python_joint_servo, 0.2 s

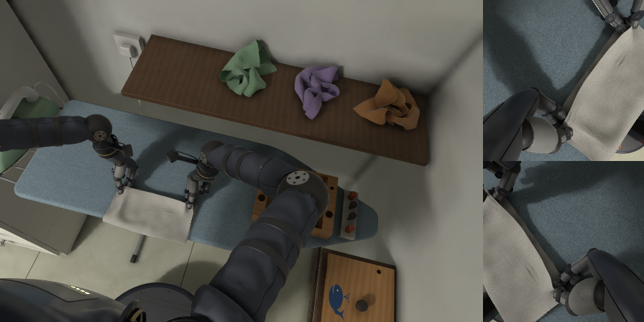R joints 77 25 -119 79 105 -50 30, 432 -88 905, -73 1 -69, 64 37 -67, 0, tips 18 43 123, 25 53 126, 6 49 124, -10 42 58, -22 41 52. L joints 61 33 -93 82 84 -67 27, 426 125 905, -71 7 -70, -62 40 67, 0, tips 17 -45 123, 24 -55 126, 6 -49 124, -10 -41 58, -21 -41 53. Torso joints 868. Base. Camera 120 -253 1833, 47 5 -88, 22 -97 7
right.servo_j([1.338, 0.436, -2.074, 1.379, 1.827, -0.878, 0.529])
right.gripper.move(0.000)
right.move_thumb(0.018, 0.043, 0.123)
right.move_index(0.025, 0.053, 0.126)
right.move_middle(0.006, 0.049, 0.124)
right.move_ring(-0.010, 0.042, 0.058)
right.move_little(-0.022, 0.041, 0.052)
left.servo_j([1.062, 0.576, -1.619, 1.430, 1.468, -1.177, 0.470])
left.gripper.move(0.000)
left.move_thumb(0.017, -0.045, 0.123)
left.move_index(0.024, -0.055, 0.126)
left.move_middle(0.006, -0.049, 0.124)
left.move_ring(-0.010, -0.041, 0.058)
left.move_little(-0.021, -0.041, 0.053)
torso.move(0.868)
base.move(0.000, 0.000, 0.000)

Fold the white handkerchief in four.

right.gripper.move(0.023)
right.move_thumb(0.015, 0.027, 0.124)
right.move_index(0.025, 0.069, 0.126)
right.move_middle(0.006, 0.067, 0.125)
right.move_ring(-0.010, 0.042, 0.062)
right.move_little(-0.021, 0.040, 0.059)
left.servo_j([1.062, 0.576, -1.619, 1.430, 1.469, -1.178, 0.468])
left.gripper.move(0.021)
left.move_thumb(0.015, -0.027, 0.124)
left.move_index(0.023, -0.066, 0.125)
left.move_middle(0.006, -0.066, 0.125)
left.move_ring(-0.010, -0.041, 0.064)
left.move_little(-0.021, -0.040, 0.058)
